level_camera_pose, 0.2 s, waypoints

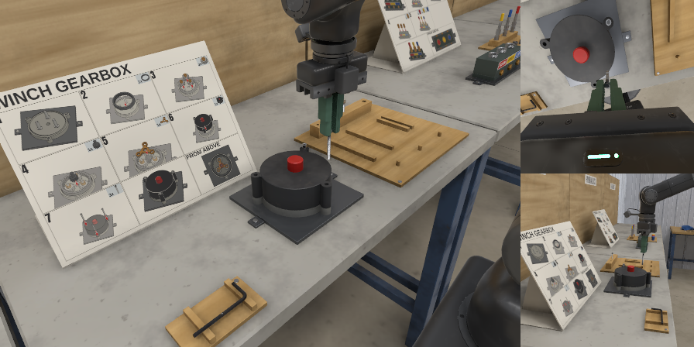R 103 312 615, 0 100 1, 86 -1 52, 9. Camera 464, -3 55 84, 100 6 0
R526578404500600501586499552009

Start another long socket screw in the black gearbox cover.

R524578394500600500575500566000
